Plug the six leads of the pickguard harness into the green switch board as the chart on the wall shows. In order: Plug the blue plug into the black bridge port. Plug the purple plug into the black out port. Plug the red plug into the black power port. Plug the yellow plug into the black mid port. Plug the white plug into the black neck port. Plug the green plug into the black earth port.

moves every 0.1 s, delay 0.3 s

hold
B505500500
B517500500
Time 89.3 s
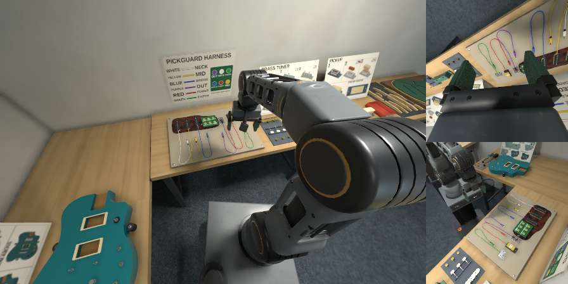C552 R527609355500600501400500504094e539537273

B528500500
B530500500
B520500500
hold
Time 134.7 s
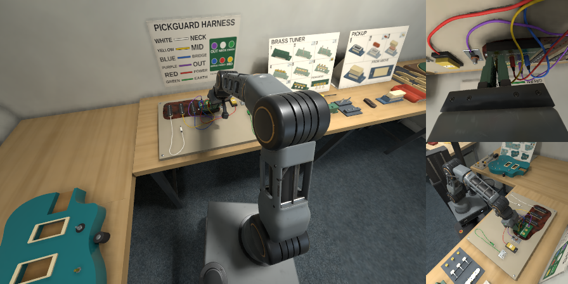C552 R500615401480587545409500459008e531547301

hold
hold
R500507500
R500502500497500499510
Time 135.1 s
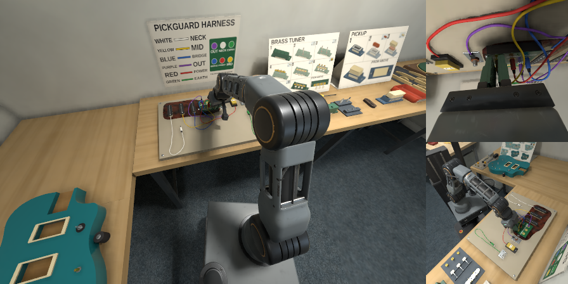C552 R500616401479586546409500459008e531547301

R500501500498500499509
hold
hold
R500499501499500500500
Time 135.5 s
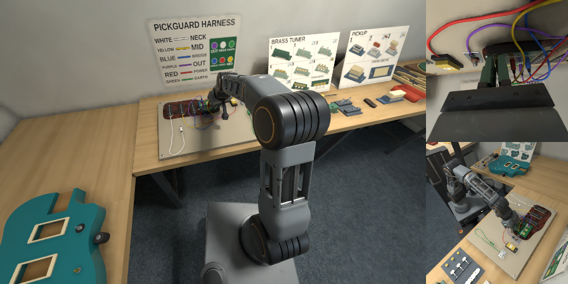C552 R501616401480587545409500459008e531547300

R500499500
R500498500
R500489497502500500500
R498477494504499501517
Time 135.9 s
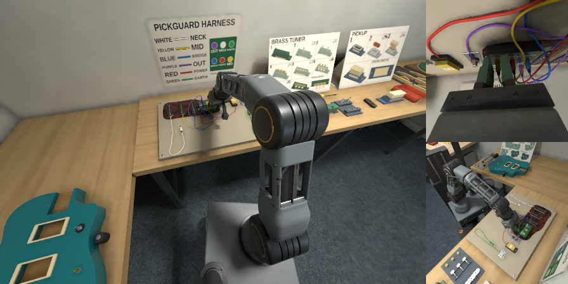C552 R500616401480588544409500459017e531547301

R492468486506496500500
R485464480508491496500
R481470476511483486500
R480480476513475476500
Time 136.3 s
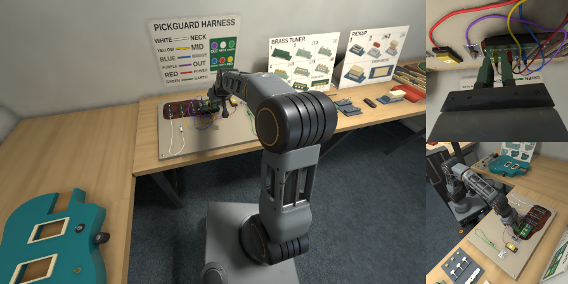C552 R500610399479586547409501458017e531545298

R480489479513471470500
R482493482513470468500
R484497485513470468500
R484498485512470468500
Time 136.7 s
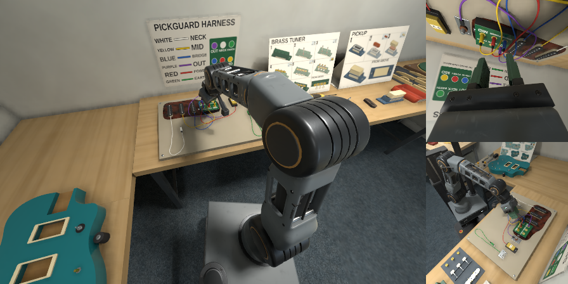C552 R492598389485582556429530437034e531541286

R484499486512470468500
R484500487512470467500
R484502487512470467500
R484502487512470467500
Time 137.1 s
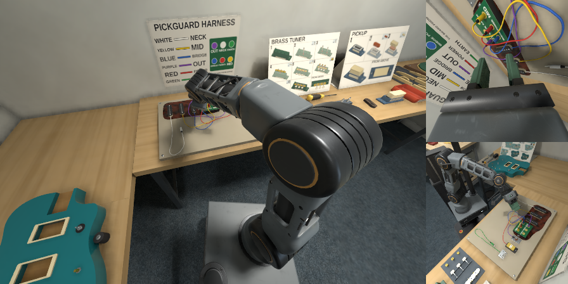C552 R485597382496574567484565426034e530539280

R484503487513471467500
R483505488513471467500
R482506488512471467500
R482507487512471467500
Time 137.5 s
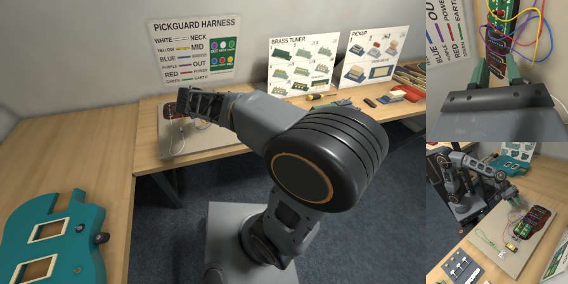C552 R478597376498562578548569446034e530538276

R481510486512470468500
R479513486512471468500
R479517488509475473500
R481521489506480479500
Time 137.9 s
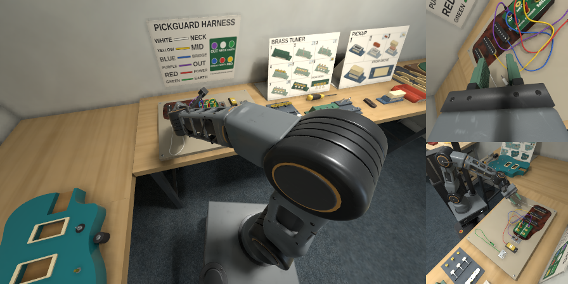C552 R470600371490549586591540488034e529538274

R487522492502488487500
R491520496499495493500
R496515499498499497500
R498509501
